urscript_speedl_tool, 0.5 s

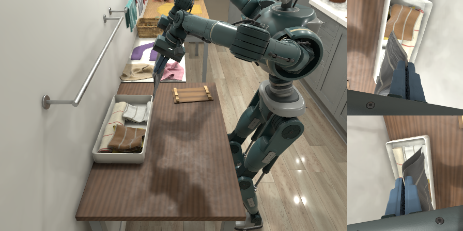R -65 466 1149, -48 88 0, 88 48 0, 3. L -69 467 905, -49 87 -1, -87 -49 0, 3. Base. Camera 819, -1 61 80, 100 2 0

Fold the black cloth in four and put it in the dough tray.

speedl(in_tool([-0.043, 0.098, 0.136, -0.07, 0.00, 0.00]), a=5) # right
rq_move(242) # right
speedl(in_tool([0.045, -0.098, 0.135, 0.08, 0.00, 0.00]), a=5) # left
rq_move(255) # left
set_base([0.000, 0.000, 0.000])
